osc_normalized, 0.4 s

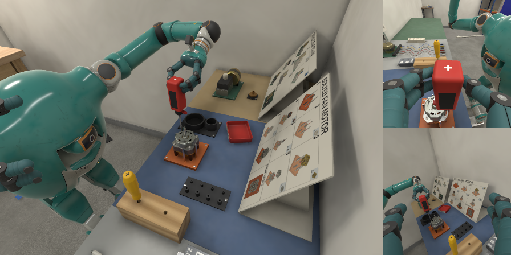R 385 -196 1212, 53 84 -9, 83 -54 -16, 126, tips 0 -75 146, 12 74 147, -12 74 147. L 416 211 1071, -15 -90 -40, -99 17 -1, 35, tips 0 27 145, 12 -26 146, -12 -25 146. Base. Camera 697 -286 1387, -33 68 -66, 92 39 -6

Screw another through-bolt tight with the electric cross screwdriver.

[0.000, 0.000, 0.000, 0.000, 0.000, 0.000, -1.00, 0.000, 0.000, 0.000, 0.000, 0.000, 0.000, 0.000, 0.000, 0.000, 0.001, 0.000, -0.026, 0.000, 0.000, 0.000, 0.67, 0.000, 0.000, 0.000, 0.000, 0.000, 0.000, 0.000, 0.000, 0.000, 0.000, 0.000, 0.000]
